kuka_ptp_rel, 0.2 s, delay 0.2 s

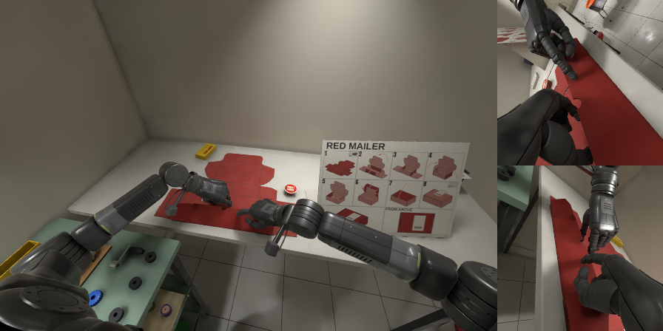R joints 66 15 -87 96 49 -42 16, 413 144 844, 12 17 -98, 32 93 20, 0, tips 32 78 95, 30 118 118, 5 40 64, -10 38 59, -22 38 55. L joints 18 54 -17 103 80 -64 -69, 455 302 837, 36 7 -93, -20 98 -1, 28, tips 15 -17 124, 15 -77 125, 6 -44 74, -10 -40 66, -22 -39 60. Torso joints 290. Base. Head 22 38. Camera 85 31 1391, 71 30 -64, 38 -93 -2

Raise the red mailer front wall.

R: SET_index({index_x 0.6, index_y -4.1, index_z 0.7})
L: GRIP(42.6)
L: SET_thumb({thumb_x 1.0, thumb_y 1.6, thumb_z -0.2})
